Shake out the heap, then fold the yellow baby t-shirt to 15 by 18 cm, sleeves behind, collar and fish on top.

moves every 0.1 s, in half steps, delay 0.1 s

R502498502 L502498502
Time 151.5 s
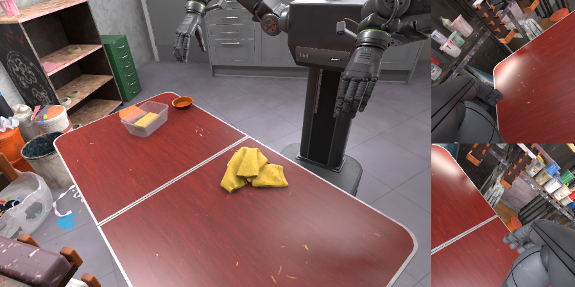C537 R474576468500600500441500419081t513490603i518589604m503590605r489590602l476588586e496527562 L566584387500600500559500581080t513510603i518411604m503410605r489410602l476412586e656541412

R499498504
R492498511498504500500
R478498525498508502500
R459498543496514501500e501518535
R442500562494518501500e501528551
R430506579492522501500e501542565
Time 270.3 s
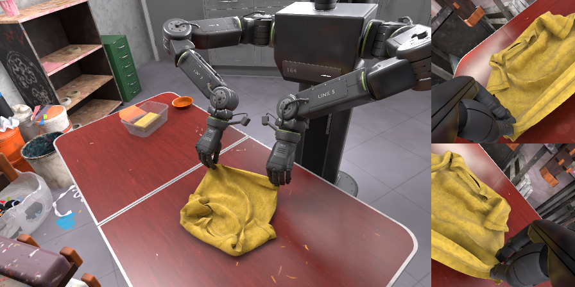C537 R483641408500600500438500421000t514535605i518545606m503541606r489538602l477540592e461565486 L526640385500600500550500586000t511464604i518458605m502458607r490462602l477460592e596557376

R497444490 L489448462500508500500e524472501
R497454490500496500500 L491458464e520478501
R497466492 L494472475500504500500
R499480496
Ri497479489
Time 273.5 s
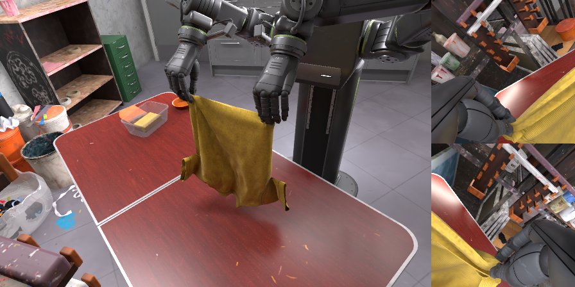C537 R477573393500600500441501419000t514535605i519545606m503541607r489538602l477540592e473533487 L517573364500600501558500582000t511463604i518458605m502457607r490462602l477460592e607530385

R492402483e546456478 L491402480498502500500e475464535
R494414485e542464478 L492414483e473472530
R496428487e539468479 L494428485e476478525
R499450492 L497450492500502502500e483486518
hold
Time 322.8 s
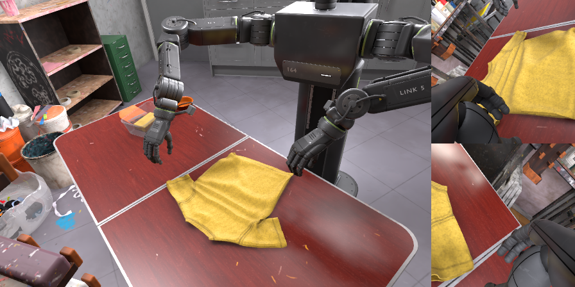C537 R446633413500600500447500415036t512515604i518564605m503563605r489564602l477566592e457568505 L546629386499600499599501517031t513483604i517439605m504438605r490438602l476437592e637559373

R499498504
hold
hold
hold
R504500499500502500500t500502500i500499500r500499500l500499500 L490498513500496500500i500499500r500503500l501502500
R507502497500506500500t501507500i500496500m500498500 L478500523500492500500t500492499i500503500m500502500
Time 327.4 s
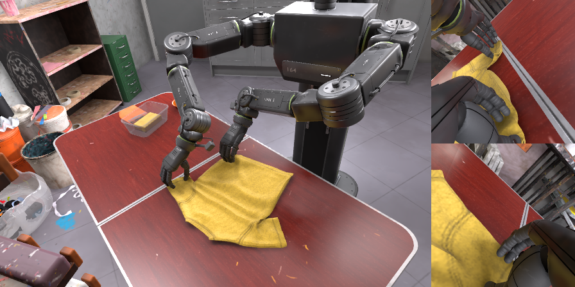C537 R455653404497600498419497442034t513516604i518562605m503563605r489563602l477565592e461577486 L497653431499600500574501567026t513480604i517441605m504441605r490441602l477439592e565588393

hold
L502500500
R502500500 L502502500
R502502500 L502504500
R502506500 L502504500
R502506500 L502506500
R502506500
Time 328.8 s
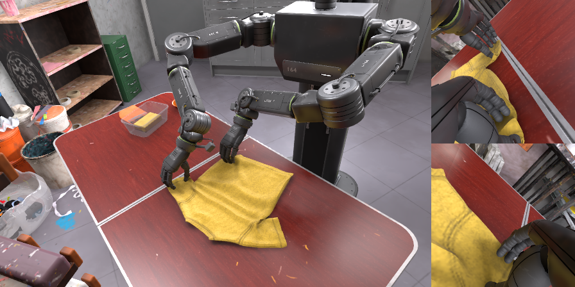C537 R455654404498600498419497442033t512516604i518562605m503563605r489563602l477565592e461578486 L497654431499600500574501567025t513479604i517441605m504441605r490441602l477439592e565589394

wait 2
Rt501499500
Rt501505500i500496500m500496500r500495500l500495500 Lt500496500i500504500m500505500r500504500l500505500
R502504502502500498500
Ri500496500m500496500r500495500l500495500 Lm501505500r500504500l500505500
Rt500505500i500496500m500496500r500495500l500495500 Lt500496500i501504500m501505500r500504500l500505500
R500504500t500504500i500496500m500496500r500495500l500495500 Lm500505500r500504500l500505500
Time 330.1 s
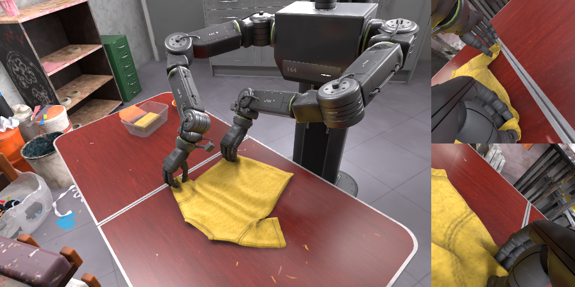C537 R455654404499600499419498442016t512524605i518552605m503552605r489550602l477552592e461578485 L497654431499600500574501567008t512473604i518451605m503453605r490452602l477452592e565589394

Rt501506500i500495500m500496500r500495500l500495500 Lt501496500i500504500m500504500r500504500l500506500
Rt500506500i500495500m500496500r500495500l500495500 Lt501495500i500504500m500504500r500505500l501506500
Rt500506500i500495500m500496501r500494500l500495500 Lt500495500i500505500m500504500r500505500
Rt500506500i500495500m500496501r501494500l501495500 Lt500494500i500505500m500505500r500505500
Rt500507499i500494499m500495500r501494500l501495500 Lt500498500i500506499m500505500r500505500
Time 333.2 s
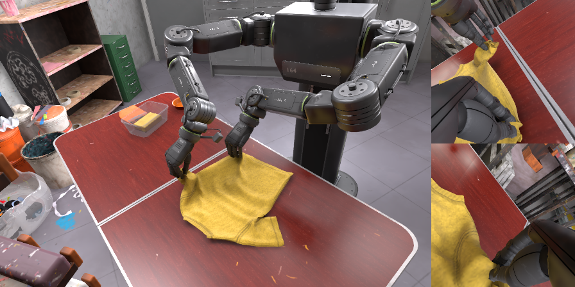C537 R460641400491599509428500430000t513532605i518543606m507543606r490538602l477540592e463570481 L499648429487598513570500572000t513468605i518456606m502458606r489462602l477460592e572587387

R547468470510484512500e522480457 L520486489514492516500
R549472467510482512500e527476451 L520488489514492516500
R552478465510482512500e530480450 L522490487514492516500
R554486465510482512500 L522492487514492516500
R554492463508482513500 L524496487516492516500
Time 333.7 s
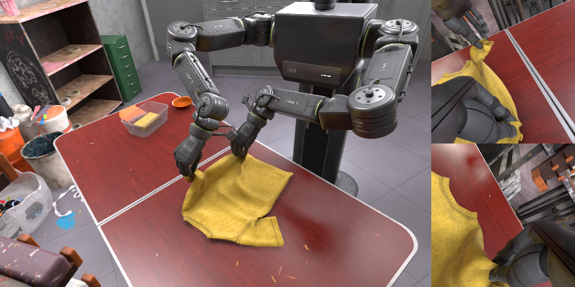C537 R468636394482597515437500423000t513532605i518543606m507543606r490538602l477540592e467565473 L502646427476595521566500575000t513467605i518456606m502458606r489462602l477460592e580589382

R554496463508482513500 L522498487516492518500
R552502465508482513500 L522500487514492518500e547520483
R552508465508482513500 L522502487514492518500e545516484
R549516467506482513500 L520504489514492516500e542520488
R547520468506484513500 L520506489514492516500e544524490
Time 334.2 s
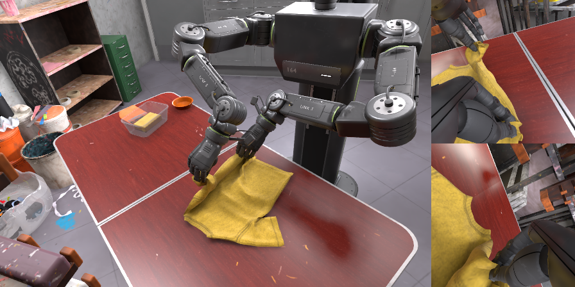C537 R478635387472594518446500416000t513532605i518543606m507543606r490538602l477540592e473565463 L506645425464589528562500579000t513467605i518456606m502458606r489462602l477460592e589593379

R544526472506484513500 L520508491512492516500e544528492
R542528476506484513500 L518510490512492518500e543528494
R537532479506484513500 L517510492510492518500
R533534481504484513500 L515512494510492516500
R529536484504484511500 L513512496510492516500
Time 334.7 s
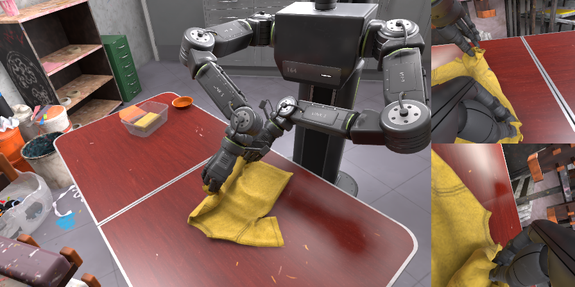C537 R485640381462591519456500410000t513532605i518543606m507543606r490538602l477540592e480568455 L509646423453582533558500582000t513467605i518456606m502458606r489462602l477460592e597598377

R524536485504486511500 L510512497510494516500
R520534489504486511500 L508512497510494514500
R518534490503488510500 L507510497508494513500
R513532494503488510500 L507510497508494511500
R511528496503490508500 L504510499506494511500
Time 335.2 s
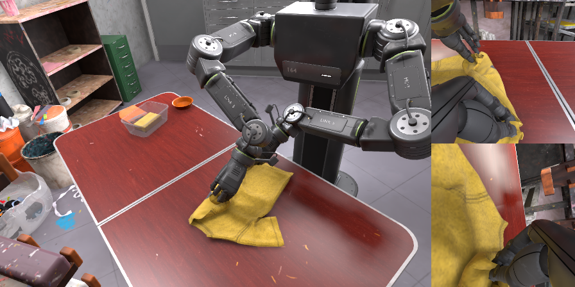C537 R490647378454587518464500407000t514532605i518543606m507543606r490538602l477540592e485572450 L510648422444575536554500584000t513467605i518456606m502458606r489462602l477460592e603603377

R506520499501492506500 L504508501
hold
R502504500
hold
hold
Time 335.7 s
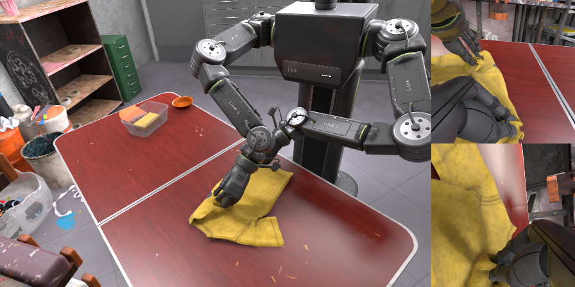C537 R491650377450585517469500405000t514532605i518543606m507543606r490538602l477540592e486575449 L511650422440571536552500586000t513467605i518456606m502458606r489462602l477460592e606606378

hold
R497492504500502500500e500492498 L500498502502500502500
R495484507502502502500e500488500 L497494504501500504500
R491474509502504502500e498482502 L495492503503502507500
R488468510501504504500e495476505 L495490503503502507500
R484464512501506504500 L493490505505502507500
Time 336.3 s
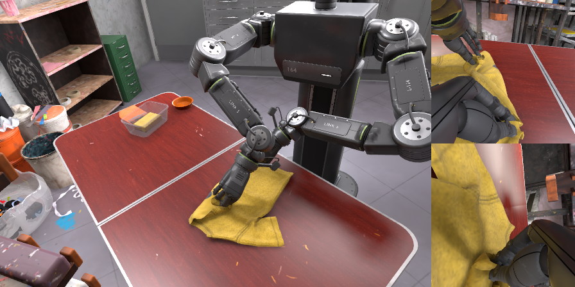C537 R490649378449584517468500405000t514532605i518543606m507543606r490538602l477540592e486573449 L510649422439570537552500586000t513467605i518456606m502458606r489462602l477460592e606606378

R482464516501506504500 L493488505505502509500
R479462517501506504500 L493488507505504509500
R477464519501506504500 L491490507505504509500
R473466520501508504500 L491492509505504509500
R471470522501510504500 L489494508505504509500
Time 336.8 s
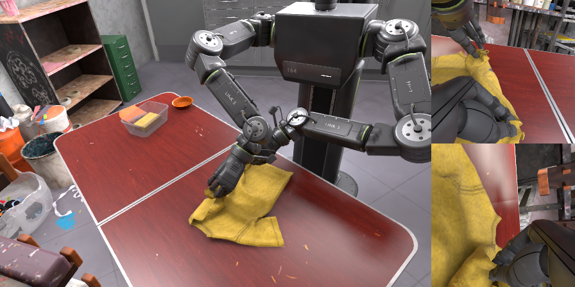C537 R487642380448583520465500406000t514532605i518543606m507543606r490538602l477540592e484568451 L509647423436566540553500585000t513467605i518455606m502458606r489462602l477460592e607607378

R466474525503512505500 L489496508505504509500
R464476527503514507500 L489496508e493500503
R461480529503516507500 L489498508
R459482530503516507500e495476509 L486498510500504502500
R459486530503516507500e499470508 L486500510500504500500
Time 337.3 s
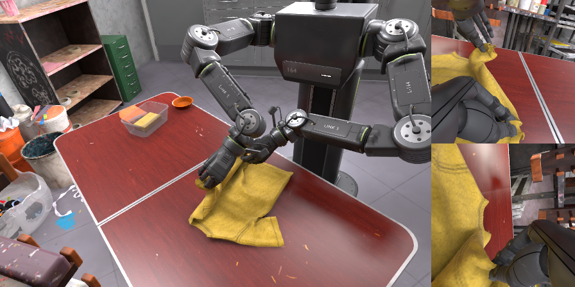C537 R480637385447581525458500409000t514532605i518543606m507543606r490538602l477540592e481565454 L507646424434561544555500583000t513467605i518455606m502458606r489462602l477460592e606608379

R459488528503516505500e501470506 L486500510500504500500
R461494529501516504500 L488502510500504500500
R464498527502516502500e499486504 L488502510500504500500
R466504525500516502500e499488504 L488502510
R471504522500514500500e502490500 L489502508500504500500
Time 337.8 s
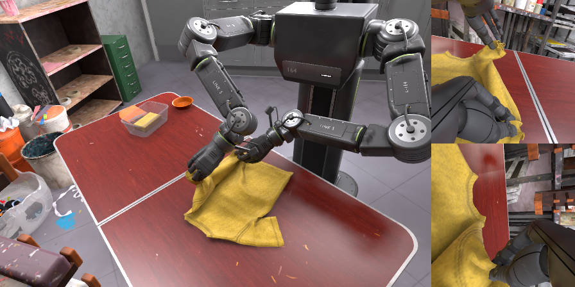C537 R472636390447579532448500414000t513532605i518543606m507543606r490538602l477540592e480561456 L504647426435561545557500582000t513467605i518455606m502458606r489462602l477460592e604608379

R473506520500514500500e500494502 L491502509
R477506517 L491502507
R484504512500508500500
L497500504
hold
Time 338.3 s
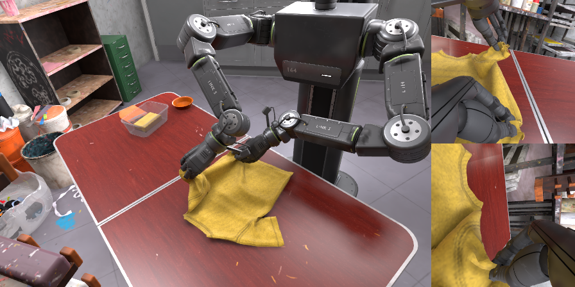C537 R467637394450579536442500419000t513533605i518543606m507543606r490538602l477540592e480559456 L502647427436561546559500581000t513467605i518455606m502458606r489462602l477460592e602608380

hold
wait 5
R495500505496502497500 L500500502497502495500
R490502511495504493500 L497500504491504491500
R484506516492506489500 L495500505488506484500
R479508517488508486500 L493500507483506479500
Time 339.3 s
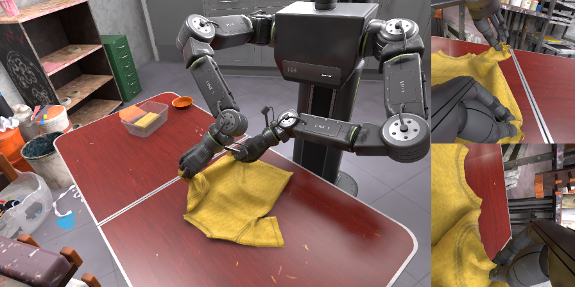C537 R466637395453580536440500420000t513533605i518543606m507543606r490538602l477540592e479559457 L502647427438564546560500580000t513467605i518455606m502458606r489462602l477460592e601608380

R475510521486510484500 L491500509481506477500e450456497
R473512522484510482500 L491502509480508473500e443450500
R471514522483512479500 L490502511478508471500e439448503
R470514524481512479500 L491504509474510468500e436446507
R473516522479514477500 L491502509472510468500e435450513
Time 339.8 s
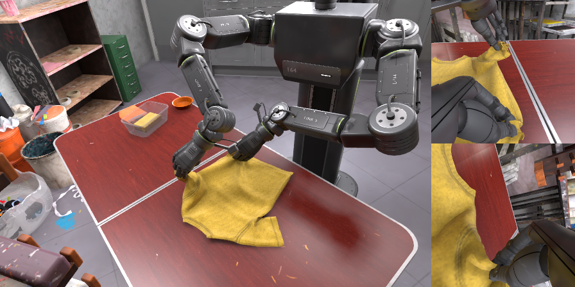C537 R462640398465588531435500424000t513533605i518543606m507543606r490538602l477540592e473560464 L500648429452578539563500577000t513467605i518455606m502458606r489462602l477460592e592600380

R473518522479514477500 L491504509472510468500e435448517
R474520523479514479500e467526548 L490504511470510467500
R477522521477514478500e464538555 L490504511470510467500
R479524521477516480500 L490504511470510469500
R479524521477516480500 L493504509470510469500
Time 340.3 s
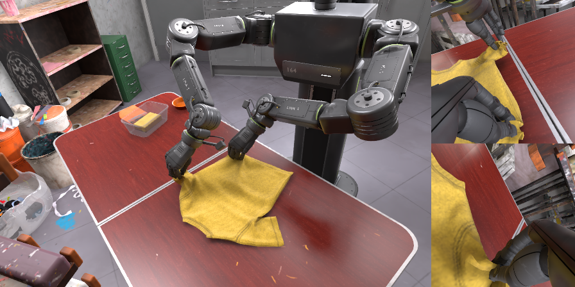C537 R457645402480596520428500431000t513532605i518543606m507543606r490538602l477540592e467564473 L499650430472592526569501573000t513467605i518455606m502458606r489462602l477460592e579591383

R481524519479514481500 L493506509472508472500
R483524518478514483500 L495506507474508472500
R486524514480512483500 L495506507475508474500
R488522512482512485500 L495506507477508476500e461492533
R492520511486510488500 L495504507479506481500e470504528
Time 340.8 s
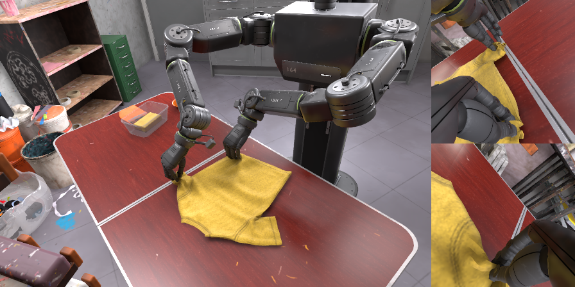C537 R454650405494600507422499438000t513532605i518543606m507543606r490538602l477540592e462570482 L497652431491599509573500569000t514467605i518455606m502459606r489462602l477460592e569585389

R493516509487508490500 L497504506482504483500e476512525
R497510506491506493500
hold
L502500502498502498500
hold
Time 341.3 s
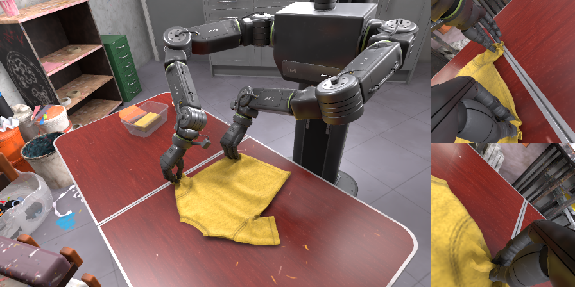C537 R453652406500600501419500442000t513532605i518543606m507543606r490538602l477540592e461573486 L497652431500600500574500567000t514467605i518455606m502459606r489462602l477460592e565586394

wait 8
Rt505539476i497480489m497489494r499501500l499500500
Rt503526487i498490495m497496497r499507500l499505501
Rt500502497i499506499m497506499r499513501l498513501
Rt499488499i500514500m498513500r499517501l500519500
Rt500485500i501515500m498514500r500512500l500515500
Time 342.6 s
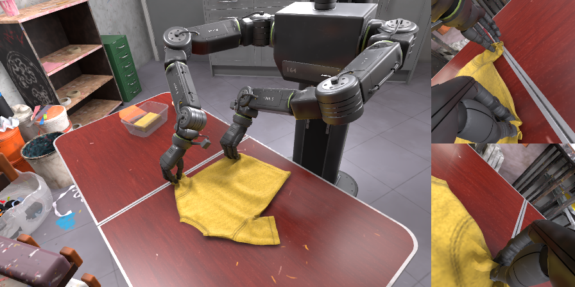C537 R453652406500600500419500442000t512533605i517545606m505545605r489543602l476545593e461573486 L497652431500600500575500566000t514467605i518455606m502459606r489462602l477460592e565586394

Rt500484500i501513500m498511500r501507499l501507499
Rt500493500i500505500m499505500r501506499l501504499
Rt500499500i500500499m500501500
Ri500498500r500503500
hold
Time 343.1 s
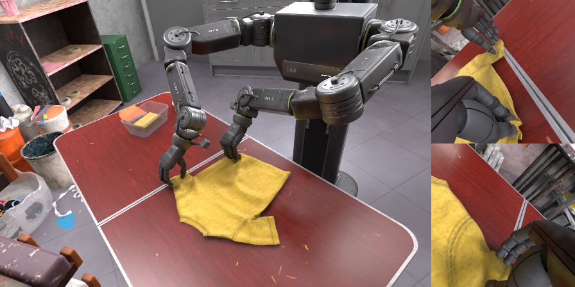C537 R453652406500600500419500442029t513518604i518560605m503559605r489558602l477560592e461573486 L497652431500600500575500566000t514467605i518455606m502459606r489462602l477460592e565586394

Rt500501500
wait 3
R502496500500498500500
R502488500500492500500
R502478502500484500500
R500468502500476500500
R499464504500472500500
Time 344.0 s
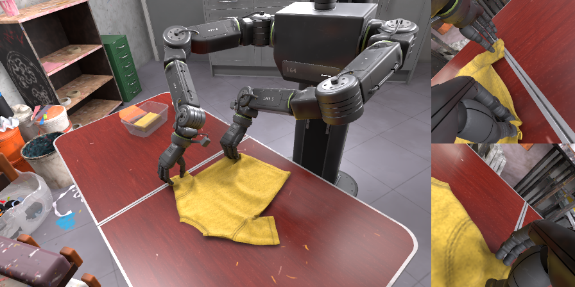C537 R453651406500600500421500438026t513520604i518558605m503559605r489559602l477561591e460572487 L497652431500600500575500566000t514467605i518455606m502459606r489462602l477460592e565586394

R498464502498468500500
R498468502498464500500e494480527
R498474502498460500500e497478524
R500478502500458500500e497482522
R499482504500456500500e494500527
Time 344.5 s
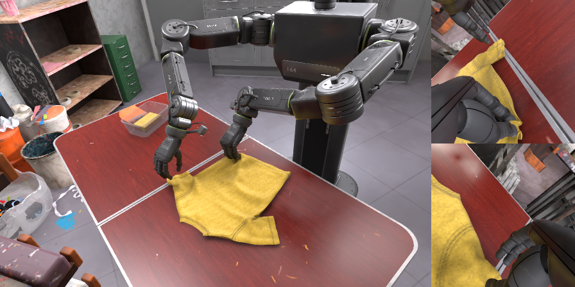C537 R452645406500600500438500422026t513520604i518558605m503559605r489559602l477561591e459568492 L497653431500600500575500566000t514467605i518455606m502459606r489462602l477460592e565586394

R499482504500454500500e494504525
R499486504500452500500e495506520
R498486502500450500500e498498514
R498486500500448500500
R498486502500448500500
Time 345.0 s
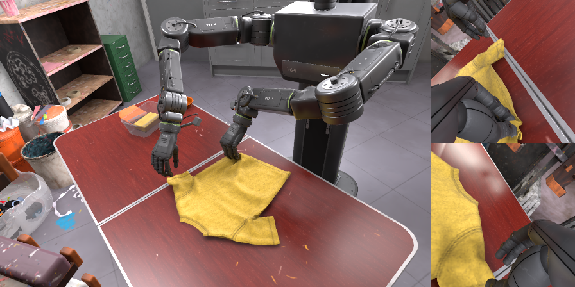C537 R451642407500600500465500406026t512520604i518558605m503559605r489559602l477561591e458568497 L497653431500600500575500566000t514467605i518455606m502459606r489462602l477460592e565586394

R498488502500448500500
R498488502498450502500
R500490500498450502500
R500492500498452500500
R500492500498452500500
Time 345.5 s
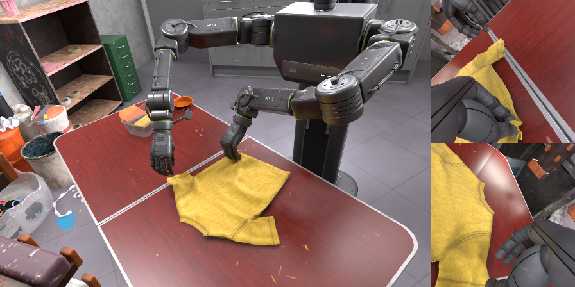C537 R451641407500600500497500400026t512520604i518558605m503559605r489559602l477561591e458569499 L497652431500600500575500566000t514467605i518455606m502459606r489462602l477460592e565586394

R502492502500454500500
R502494502500456500500
R502496502500458500500
R502496500500462500500
R502496498498466500500e503512478
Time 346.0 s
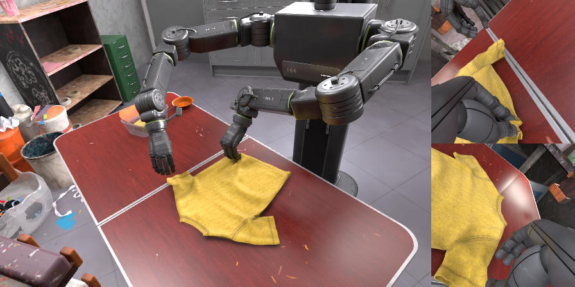C537 R450640407500600500527500404026t512520604i518558605m503559605r489559602l477561591e458575498 L497652431500600500575500566000t514467605i518455606m502459606r489462602l477460592e565586394

R502496498498470500500
R502498500500476500500
R502498500500484500500
hold
hold
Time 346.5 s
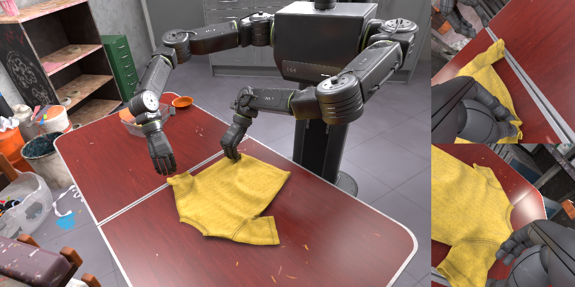C537 R450639407501600500543499410026t512520604i518558605m503559605r489559602l477561591e458577495 L497652431500600500575500566000t514467605i518455606m502459606r489462602l477460592e565586394

hold
hold
R508506501
R514514502
R518522503500500502500
R522530503
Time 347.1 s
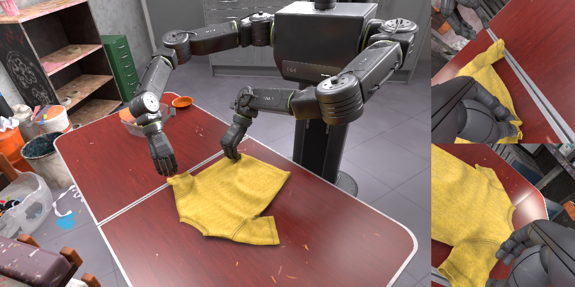C537 R451641407501600500544500410026t512520604i518558605m503559605r489559602l477561591e459577495 L497652431500600500575500566000t514467605i518455606m502459606r489462602l477460592e565586394

R520536503
R518540503498500500500
R512540502
R510540503
R506534503
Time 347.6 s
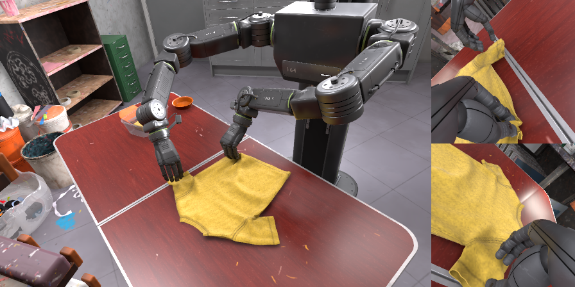C537 R454648407500600499544499410026t512520604i518558605m503559605r489559602l477561591e459580495 L497652431500600500575500566000t514467605i518455606m502459606r489462602l477460592e565586394

R504530503
R504520501
R502510500
hold
hold
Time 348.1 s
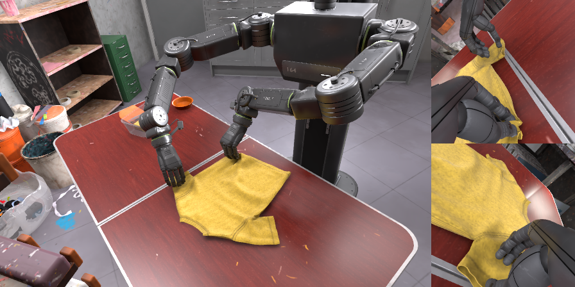C537 R454653407500600499544499410026t512520604i518558605m503559605r489559602l477561591e459583495 L497652431500600500575500566000t514467605i518455606m502459606r489462602l477460592e565586394

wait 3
R502500500
R502504500
R504506501
R504506501
R504506501
R502506502
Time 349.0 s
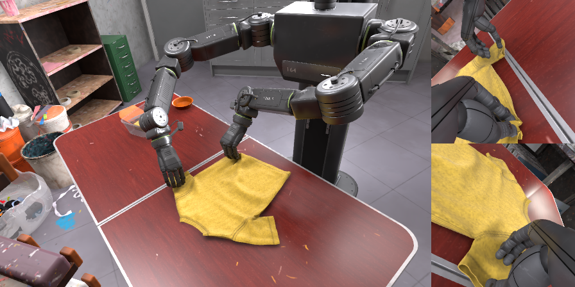C537 R454654407500600499544499410026t512520604i518558605m503559605r489559602l477561591e459584495 L497652431500600500575500566000t514467605i518455606m502459606r489462602l477460592e565586394

R502506502
hold
hold
Ri500501500
hold
Rm500500501
Ri499500500
Rt500500501
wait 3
Ri501500500
Rt500504500i501498500m500497500r500497500l500497500
Rt500507500i501495500m500494500r500495500l500495500
R504504501r500495500l500495500
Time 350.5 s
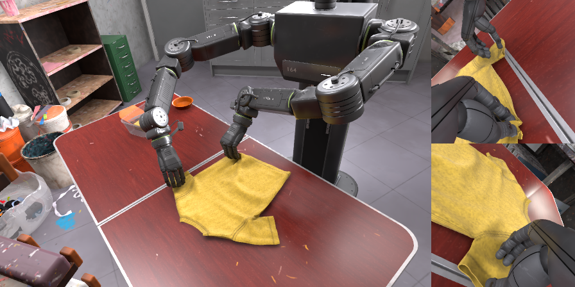C537 R454654407500600499544499410024t513521605i518558605m503557605r489558602l477559591e459584494 L497652431500600500575500566000t514467605i518455606m502459606r489462602l477460592e565586394

Rt500507499i500495500m500494500r500495500l500495500
Rt500508499i500495500m500494500r500495500l500495500
Rt500507499i500495500m500495500r500495500l500495500
R502504502i500495500m500495500r500495500l500495500
Rt500504500i500495500m500495500r500495500l500495500
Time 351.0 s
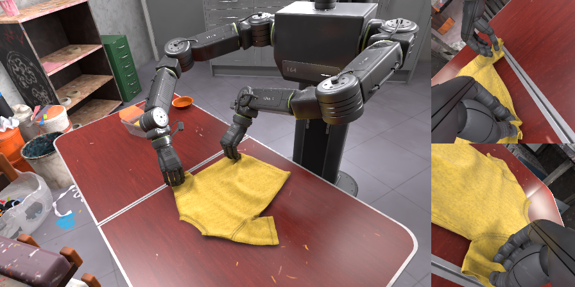C537 R454654407500600499544499410006t512530604i518550605m503548605r489550602l477552592e459584494 L497652431500600500575500566000t514467605i518455606m502459606r489462602l477460592e565586394

R502504502t500504500i500495500m500495500r500495500l500495500
Rt500505500i500494500m500495500r500494500l500495500
Rt500506500i500494500m500495500r500494500l500495500
R502506502t500504499i499493498m500494499r500494500l501495500
Rt501511497i499493498m500496499l501495500
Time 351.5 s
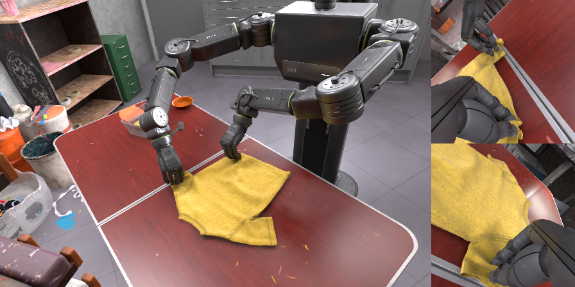C537 R454654407500600498544499410001t512531606i518544606m503544606r489542603l476544592e459584494 L497652431500600500575500566000t514467605i518455606m502459606r489462602l477460592e565586394

Rt503527489i498486494m501492496
R502506502t505540479i498480490m501489494
Rt506543473i497477487m501487492
Rr500499500
R504504503
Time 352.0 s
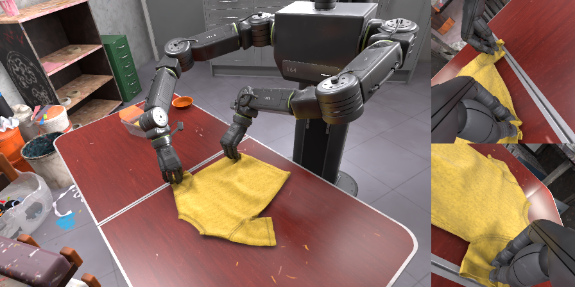C537 R454654407500600498543499410000t513532606i518543606m506544606r489539602l477540592e459584495 L497652431500600500575500566000t514467605i518455606m502459606r489462602l477460592e565586394

hold
Rt506541474
R504506503
hold
hold
R502504502
Rm500486493
hold
R502506500
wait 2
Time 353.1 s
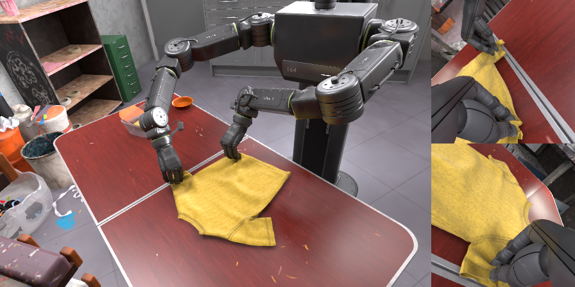C537 R454654407500600498544499410000t513533605i518544606m503543606r489538603l477540592e459584495 L497652431500600500575500566000t514467605i518455606m502459606r489462602l477460592e565586394

hold
R504500501 L502498498504500503500e509512493
R506494501502498500500 L502498498507498507500e516518488
R506486499502496500500 L504496499511498510500e525530483
R508480497502494500500 L504494499512498514500
R511474496502494500500 L507494497516498516500
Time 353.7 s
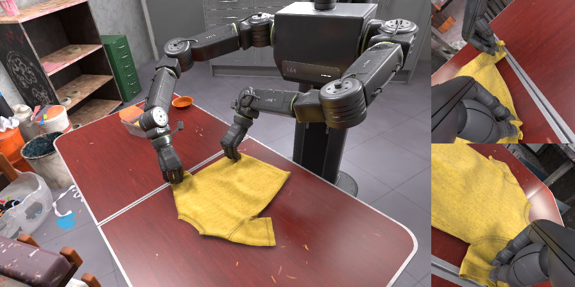C537 R454653407500600499545499410000t513533605i518544606m503542606r489538603l477540592e459584494 L497652431497600504574500567000t514467605i518455606m502459606r489462602l477460592e566588392

R513472494502494500500 L505492497518498517500
R513472492502494500500 L507494495519498519500
R516472490502492500500 L505492495519496519500
R516472488500490500500 L507492495521496521500
R520472485500488500500 L507492495523496522500
